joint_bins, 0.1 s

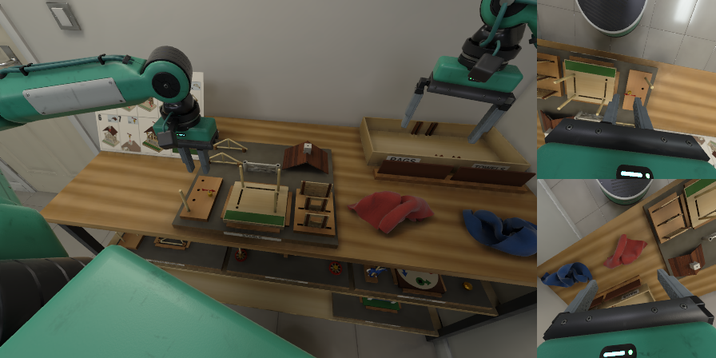R joints 108 26 -90 85 -75 99 -120, 624 -99 314, 1 0 -100, 0 100 0, 110. L joints 120 78 -108 132 102 -94 72, 402 351 211, 0 -1 -100, -31 95 -1, 26. Torso joints 603. Camera 127 36 574, 62 30 -72, 44 -90 0

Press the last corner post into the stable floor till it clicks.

128 128 128 128 128 128 128 255 125 139 128 129 122 126 119 60 128
